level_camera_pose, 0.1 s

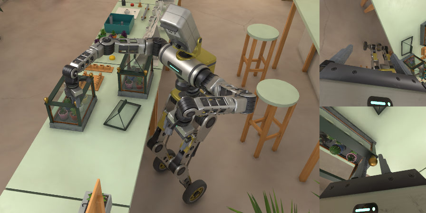R -416 1110 1279, 0 100 0, 67 0 -74, 33. L 94 933 883, -16 97 20, -59 -26 77, 110. Base. Camera 1315, 2 66 75, 100 -4 0
R396777570500600500567500426033 L524733471484597520441474577110 B500500500

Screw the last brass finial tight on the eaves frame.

R396777570500600500567500426015
